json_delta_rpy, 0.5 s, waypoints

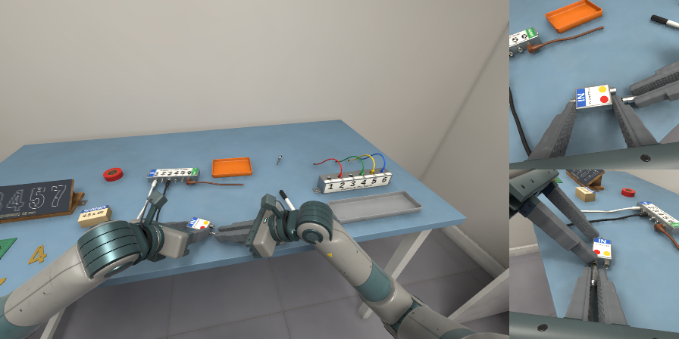R 526 -33 21, 48 72 -50, 83 -55 0, 11. L 557 39 24, 61 -42 -68, -56 -83 1, 59. Camera 139 -22 504, 79 -21 -58, -25 -97 0

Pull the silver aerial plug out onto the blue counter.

{"right": {"position": {"x": -5.2, "y": -10.1, "z": 0.8}, "rotation": {"roll": -0.3, "pitch": 0.1, "yaw": -0.1}, "grip": 0.00}, "left": {"position": {"x": 1.0, "y": 1.0, "z": -0.1}, "rotation": {"roll": 0.2, "pitch": -0.1, "yaw": 0.3}, "grip": 0.38}}
